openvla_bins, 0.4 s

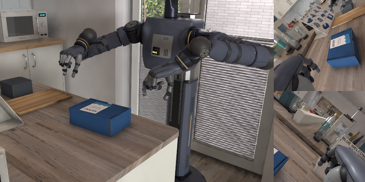R -290 -76 1232, -19 98 -3, -41 -11 -91, 28, tips 14 17 124, 16 77 125, 6 44 74, -10 40 66, -21 39 59. L 65 13 1009, -20 92 32, 98 20 4, 39, tips 15 -9 124, 15 -84 125, 7 -44 74, -10 -40 66, -21 -39 60. Base. Camera 1379, 2 -95 -32

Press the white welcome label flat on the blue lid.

117 123 134 123 127 130 105 128 126 129 127 130 128 128 128 128 128 128 128 128 128 128 128 128 128 128 128 128 105 128 128 128 128 128 128 128 128 128 128 128 128 128 128 128 128 128 128
